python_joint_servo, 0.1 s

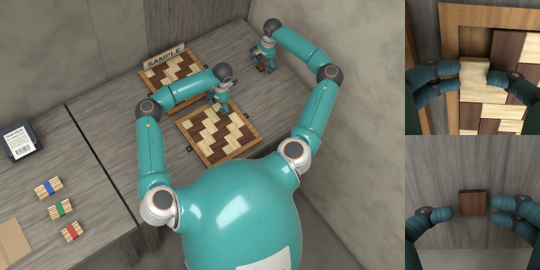R joints 114 80 -84 76 101 -86 6, 596 -398 21, 0 0 -100, 97 25 0, 42, tips 0 -30 130, 12 29 130, -12 29 131. L joints 123 19 -71 78 -90 94 -82, 467 -134 26, 2 0 -100, -98 -22 -1, 28, tips 0 24 130, 12 -21 131, -12 -21 131. Torso joints 343. Base. Camera -292 314 1423, 42 -22 -88, -37 -93 5
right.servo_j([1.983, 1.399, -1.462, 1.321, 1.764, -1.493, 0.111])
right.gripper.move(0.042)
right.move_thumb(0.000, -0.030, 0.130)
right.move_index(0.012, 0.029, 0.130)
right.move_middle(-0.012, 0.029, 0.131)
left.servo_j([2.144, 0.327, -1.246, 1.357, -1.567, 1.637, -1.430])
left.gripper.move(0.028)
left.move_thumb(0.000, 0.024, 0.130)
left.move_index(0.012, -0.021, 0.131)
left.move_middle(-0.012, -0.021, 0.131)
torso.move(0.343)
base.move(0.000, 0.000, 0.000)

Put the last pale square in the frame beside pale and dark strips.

right.servo_j([1.956, 1.394, -1.448, 1.322, 1.755, -1.481, 0.113])
right.gripper.move(0.035)
right.move_thumb(0.000, -0.025, 0.130)
right.move_index(0.012, 0.025, 0.130)
right.move_middle(-0.012, 0.025, 0.131)
left.servo_j([2.133, 0.332, -1.247, 1.362, -1.565, 1.633, -1.428])
left.gripper.move(0.013)
left.move_thumb(0.000, 0.019, 0.127)
left.move_index(0.012, -0.016, 0.129)
left.move_middle(-0.012, -0.017, 0.129)
